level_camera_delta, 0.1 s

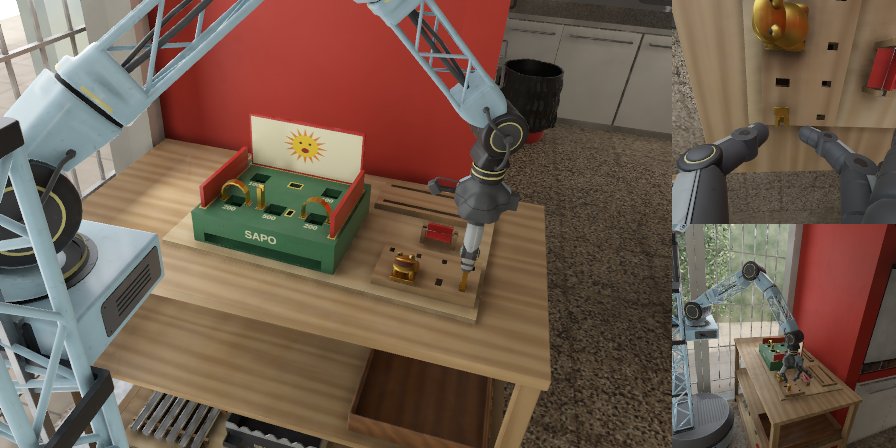R 297 653 886, 1 100 4, 33 -4 94, 35, tips 0 -30 176, 30 125 157, 0 28 178, -30 124 157. Camera 777, 2 56 83, 100 -4 0

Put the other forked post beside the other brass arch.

R500511500500500500501t500500500i500500500m500500500r500500500
